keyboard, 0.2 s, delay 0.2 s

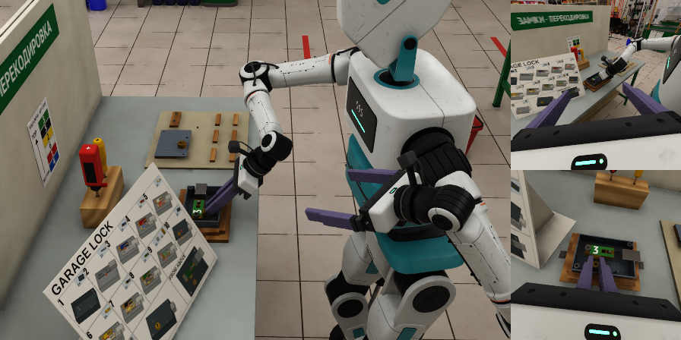R -117 998 1193, -65 76 1, 2 0 100, 14. L 155 724 903, -64 41 65, 67 -13 74, 128. Base. Camera 1043, 0 59 81, 100 0 0

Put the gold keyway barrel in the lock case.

R> f1 x14
